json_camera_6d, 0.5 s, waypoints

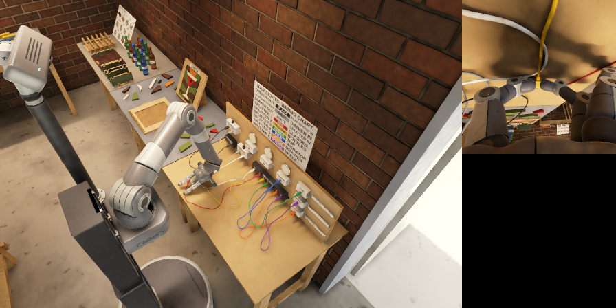R -196 154 1790, -37 39 84, -74 42 -52, 6, tips 0 -18 158, 30 119 162, 0 12 160, -30 115 165. Base. Camera 2280, 0 -67 -74
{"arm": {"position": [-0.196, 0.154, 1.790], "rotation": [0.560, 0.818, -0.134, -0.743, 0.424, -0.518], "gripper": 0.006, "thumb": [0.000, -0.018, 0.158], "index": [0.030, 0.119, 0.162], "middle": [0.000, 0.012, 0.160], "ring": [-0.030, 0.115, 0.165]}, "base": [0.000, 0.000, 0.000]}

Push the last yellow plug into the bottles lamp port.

{"arm": {"position": [-0.195, 0.127, 1.761], "rotation": [0.548, 0.824, -0.141, -0.755, 0.415, -0.508], "gripper": 0.000, "thumb": [0.000, -0.013, 0.156], "index": [0.030, 0.119, 0.162], "middle": [0.000, 0.005, 0.157], "ring": [-0.030, 0.120, 0.162]}, "base": [0.000, 0.000, 0.000]}
